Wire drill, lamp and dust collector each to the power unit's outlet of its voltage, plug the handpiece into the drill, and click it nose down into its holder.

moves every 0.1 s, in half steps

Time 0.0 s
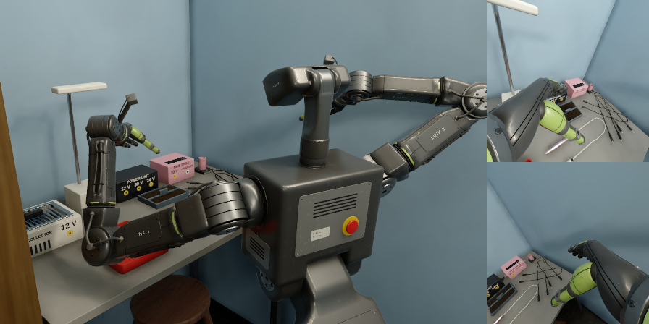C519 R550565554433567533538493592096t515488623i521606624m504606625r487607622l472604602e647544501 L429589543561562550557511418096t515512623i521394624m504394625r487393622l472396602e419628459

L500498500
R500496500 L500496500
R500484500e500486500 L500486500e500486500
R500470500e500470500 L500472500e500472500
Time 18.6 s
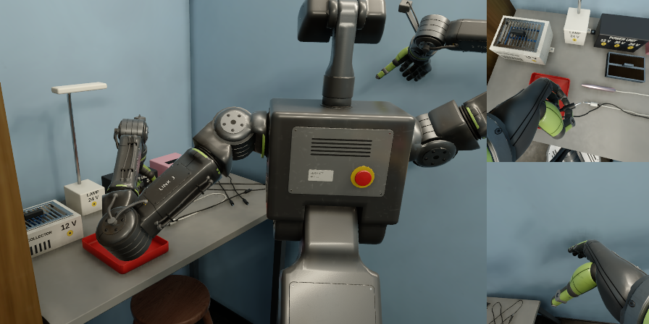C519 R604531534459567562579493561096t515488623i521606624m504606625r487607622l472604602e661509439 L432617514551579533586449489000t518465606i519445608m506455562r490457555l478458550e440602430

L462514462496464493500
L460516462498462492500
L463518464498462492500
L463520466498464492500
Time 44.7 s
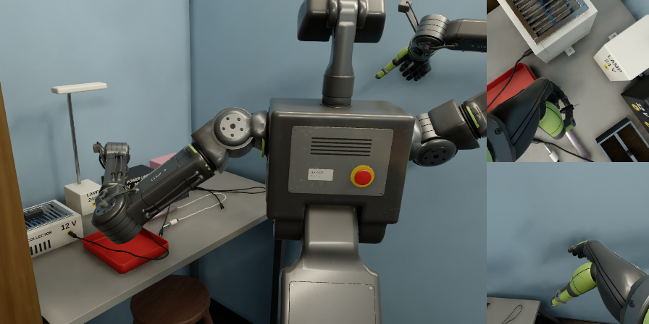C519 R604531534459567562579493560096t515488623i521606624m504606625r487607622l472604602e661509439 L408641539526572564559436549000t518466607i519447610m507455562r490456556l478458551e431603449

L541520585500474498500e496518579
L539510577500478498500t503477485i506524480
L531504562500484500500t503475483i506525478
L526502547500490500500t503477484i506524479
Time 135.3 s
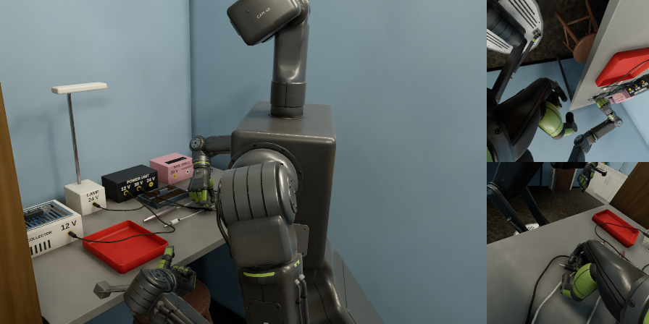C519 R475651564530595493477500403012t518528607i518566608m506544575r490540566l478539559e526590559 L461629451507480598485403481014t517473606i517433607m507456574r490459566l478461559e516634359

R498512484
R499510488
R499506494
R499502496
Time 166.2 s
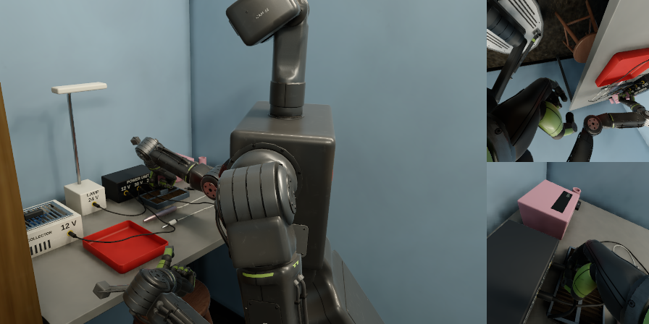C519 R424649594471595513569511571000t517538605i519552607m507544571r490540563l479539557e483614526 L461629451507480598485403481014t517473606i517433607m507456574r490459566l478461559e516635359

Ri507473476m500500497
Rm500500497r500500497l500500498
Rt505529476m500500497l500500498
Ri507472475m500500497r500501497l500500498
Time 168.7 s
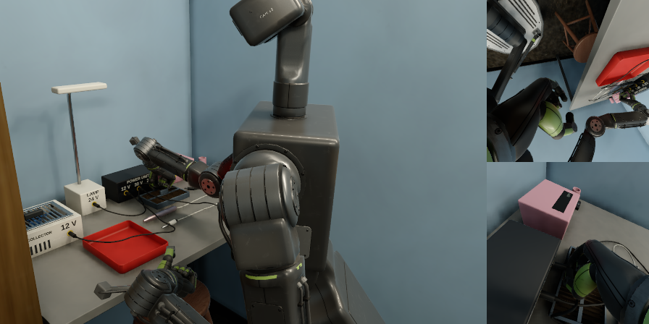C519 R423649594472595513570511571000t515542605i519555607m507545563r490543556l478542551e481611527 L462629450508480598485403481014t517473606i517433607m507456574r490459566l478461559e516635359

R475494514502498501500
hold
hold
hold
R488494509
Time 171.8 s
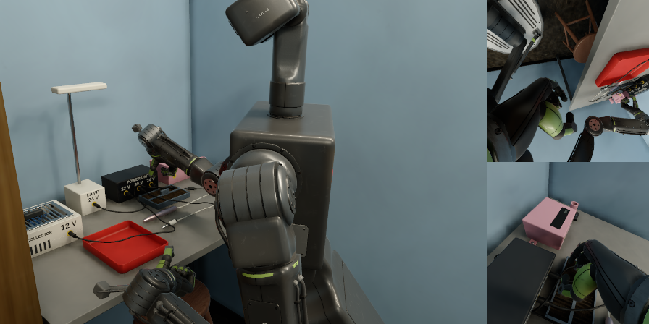C519 R426637596470594514566510575014t518526607i517568608m506543574r490540567l478539560e485612529 L461629451507480598485403481014t517473606i517433607m507456574r490459566l478461559e516635359

R548470513505476503500
R557482513507470504500e581528520
R564492511509466504500
R566502511509464504500
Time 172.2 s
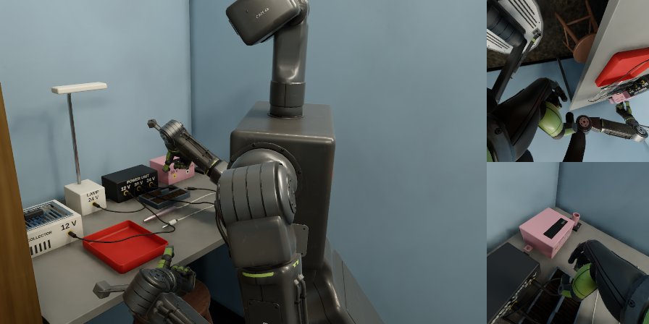C519 R438633600465593512548507587014t518526607i517568608m506543574r490540566l478539560e501618533 L461629451508480598485403481014t517473606i517433607m507456574r490459566l478461559e516634359

R566514511508464506500
R565522513508464506500
R562528512508466506500
R558530509508470506500
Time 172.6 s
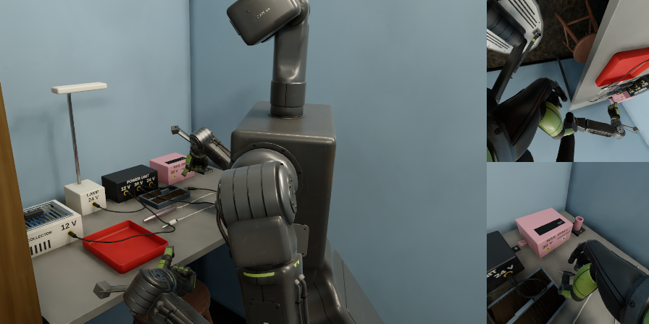C519 R451637602459591506522503598014t518526607i517568608m506543574r490540566l478539560e522623532 L461629451507480598485403481014t517473606i517433607m507456574r490459566l478461559e516634359

R547528507506474507500
R534522506503482505500
R524516505503488503500
R513508501502494501500
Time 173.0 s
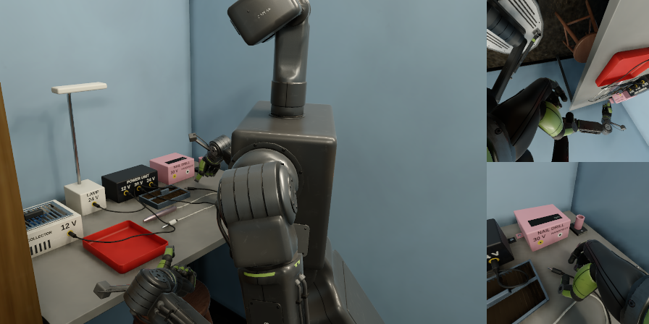C519 R459642604454589503507501600014t518526607i517568608m506543574r490540566l478539560e534624529 L461629451507480598485403481014t517473606i517433607m507456574r490459566l478461559e516634359

hold
hold
hold
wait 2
R498502499
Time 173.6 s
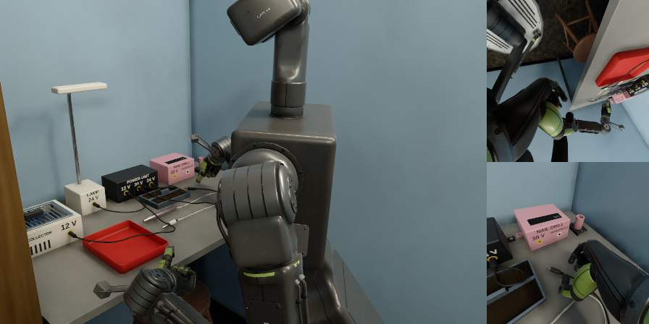C519 R460643604454589503506500600014t518526607i517568608m506543574r490540566l478539560e535624529 L461629451507480598485403481014t517473606i517433607m507456574r490459566l478461559e516634359

hold
R497500497
hold
hold
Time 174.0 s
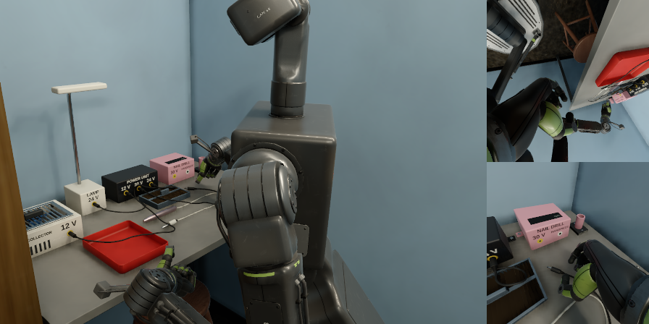C519 R459643604454589503506500600014t518526607i517568608m506543574r490540566l478539560e535625528 L461629451507480598485403481014t517473606i517433607m507456574r490459566l478461559e516634359

R496500501
R490506502
R482514502
R476522504500502498500
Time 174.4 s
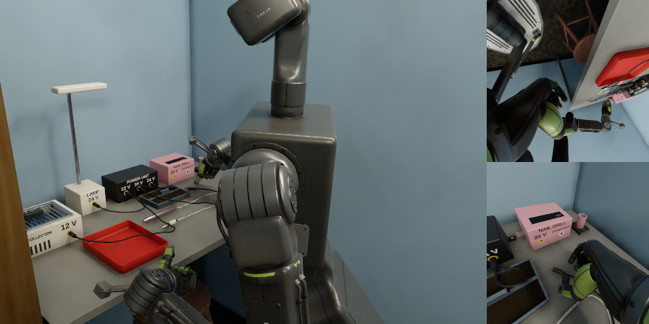C519 R458645604454589503506500600014t518526607i517568608m506543574r490540566l478539560e533625529 L461629451507480598485403481014t517473606i517433607m507456574r490459566l478461559e516634359

R474528504
R476530504500502500500
R482528502
R490524500e494502499
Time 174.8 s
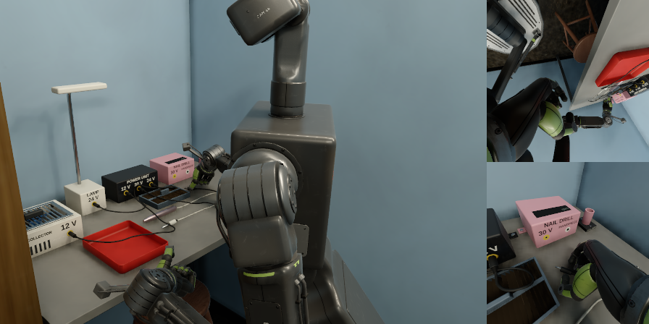C519 R453652605455589503507501600014t518526607i517568608m506543574r490540566l478539560e528625528 L461629451507480598485403481014t517473606i517433607m507456574r490459566l478461559e516634359

R494514499e498500500
R498508499e500502500
Re500502498
hold
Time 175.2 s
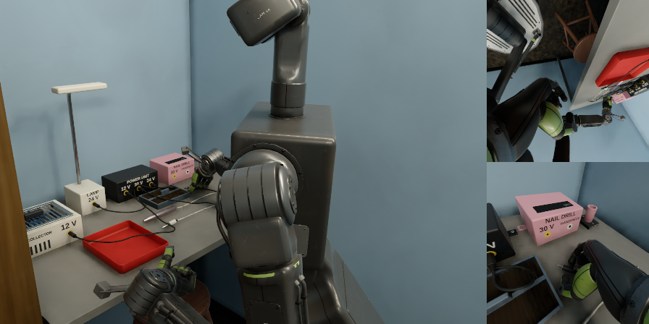C519 R452655606455589503507500600014t518526607i517568608m506543574r490540566l478539560e528626528 L461629451507480598485403481014t517473606i517433607m507456574r490459566l478461559e516635359

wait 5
R502496500
hold
hold
R500498498
hold
hold
R500500498
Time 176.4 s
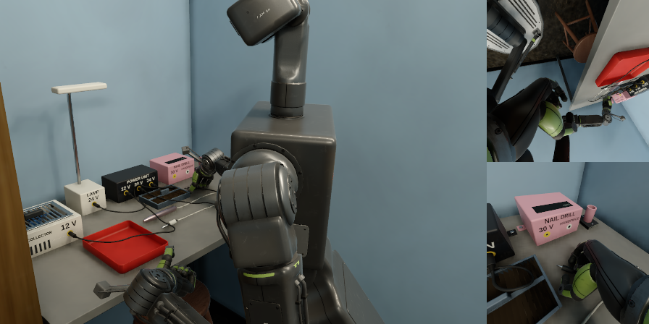C519 R452654606455589503507500600014t518526607i517568608m506543574r490540566l478539560e528626528 L461629451507480598485403481014t517473606i517433607m507456574r490459566l478461559e516635359

R500502498
R500502498
Rt500505500i500495500
R500500498
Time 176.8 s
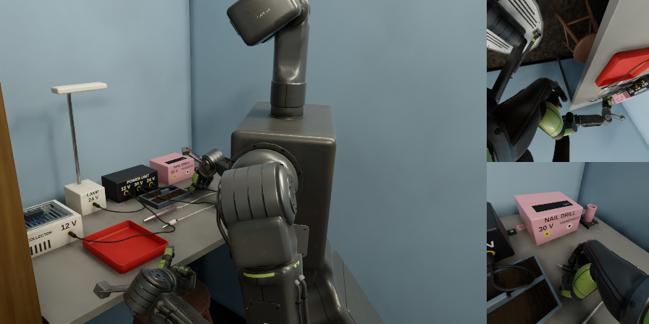C519 R452655606455589503507500600014t518526607i517568608m506543574r490540566l478539560e528626528 L461629451507480598485403481014t517473606i517433607m507456574r490459566l478461559e516635359

Ri501495500
Rt500502500i501495500
Ri501495500
Rt499497500i500495500
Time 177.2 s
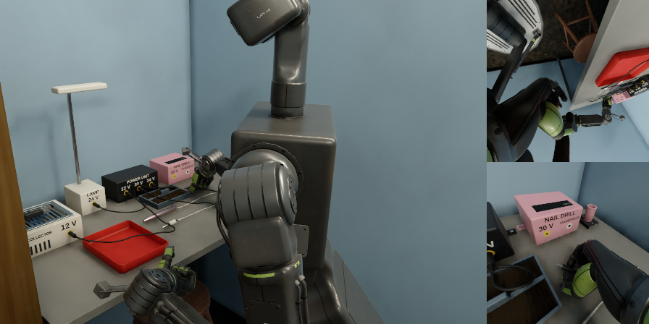C519 R452655606455589503507500600005t518532607i519560608m506543574r490540566l478539560e528626528 L461629451507480598485403481014t517473606i517433607m507456574r490459566l478461559e516635359

R500500498i500495500
R500502498i500495500
Rt500498500i500495500
Ri500495500
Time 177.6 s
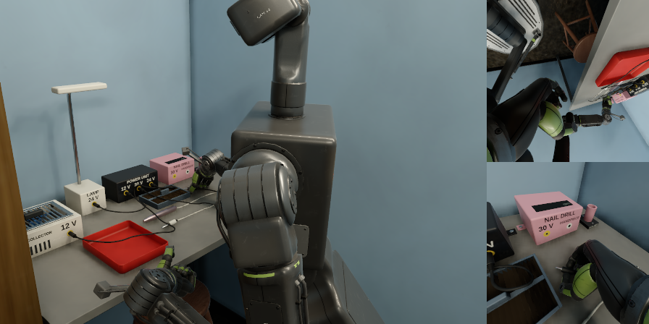C519 R452655606455589503507500600005t517529606i519555608m506543574r490540566l478539560e528626528 L461629451507480598485403481014t517473606i517433607m507456574r490459566l478461559e516635359

Ri501495500
Rt500501500i500499500
Rt500507498i501495497m500500499r500500498l500500499
Rt501513495i502490493m500500497r500500497l501500497
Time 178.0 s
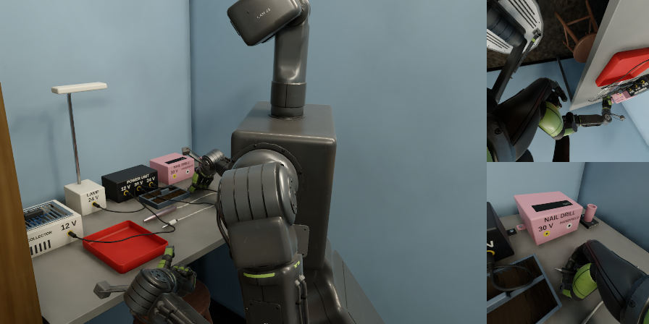C519 R452655606455589503507500600004t518529606i519552608m506543574r490540566l478539560e528626528 L461629451507480598485403481014t517473606i517433607m507456574r490459566l478461559e516635359

Rt501516493i503486491r500500497
Rt501515492i503485490m500500497r500500497l501501497
Rm500500497r500500497
Rm500500497r500500497l500500498
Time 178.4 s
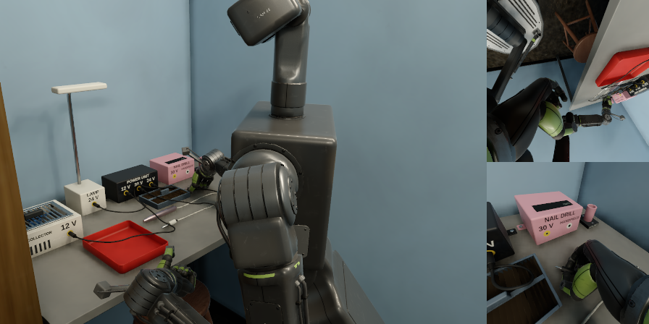C519 R452655605455589503507500600000t518533607i519553608m506543571r490540562l479540556e528626528 L461629451507480598485403481014t517473606i517433607m507456574r490459566l478461559e516635359

Rm500500497r500500497l500500498
hold
Rm500500497r500501497l500501498
R498498500t502519488i505480485m500500497l500501498
R498496500t502520486i505479483m500500497l500501498
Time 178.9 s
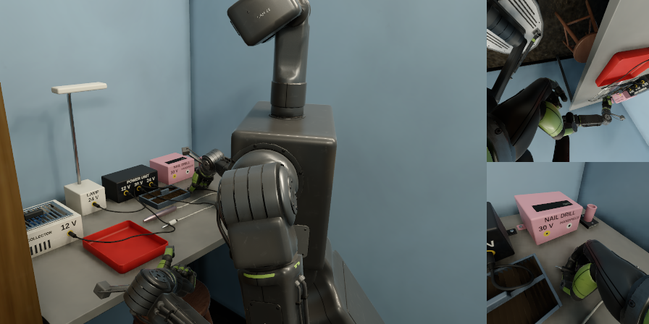C519 R452655605455589503507500600000t518533607i519553608m506544566r490541558l478541553e528626528 L461629451507480598485403481014t517473606i517433607m507456574r490459566l478461559e516635359

R498488500502502500500t502521486m500501498r500501498l500501498
R500476498t501517489i504482486m500501498
R499466496t500512493i503485490m500501498l500501498
R500462498t500508495i503488493m500501498r499501499
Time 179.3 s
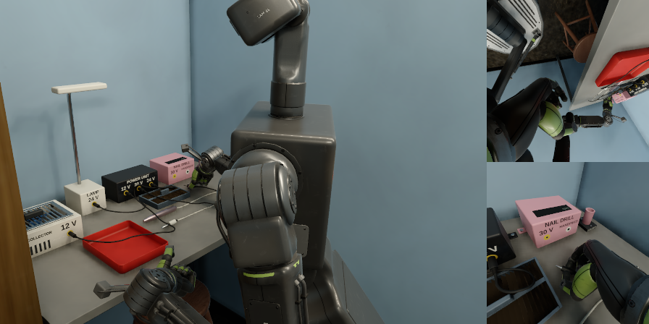C519 R452651606455589504508500600000t519534607i519554609m506545563r490542556l478542551e528626528 L461629451507480598485403481014t517473606i517433607m507456574r490459566l478461559e516635359

R500466498i502488492
R500474498r499502500
R500484500
R500490500
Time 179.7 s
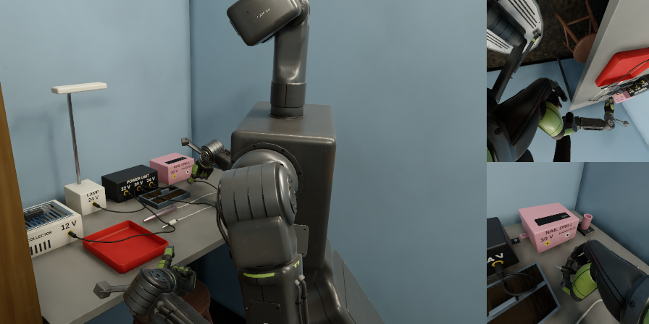C519 R452646606455589504508500600001t518533607i520554609m506545562r490543556l478543550e528625530 L461629451507480598485403481014t517473606i517433607m507456574r490459566l478461559e516635359

hold
Rm500500501l500499501
hold
R500498498500502500500
R500498498498506500500
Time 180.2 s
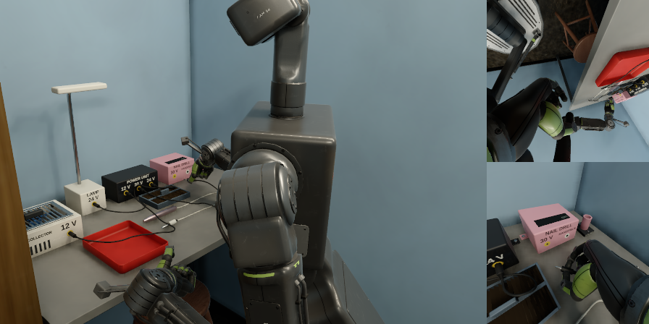C519 R452646606455589504509500600001t518533607i520554609m506545562r489544556l478542550e527625530 L461629451507480598485403481014t517473606i517433607m507456574r490459566l478461559e516635359

R499498496496510501500
R499500496496514499500
R499500496494520499500
R501500496492526500500
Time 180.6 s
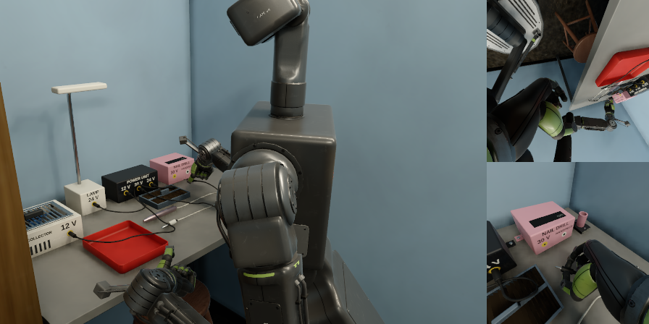C519 R452646606455589506517502598001t518533607i520554609m506545563r489544556l477542551e524625529 L461629451507480598485403481014t517473606i517433607m507456574r490459566l478461559e516635359

R501498496490530500500
R501498496488532501500
R501500496488534501500
R501500498490534500500
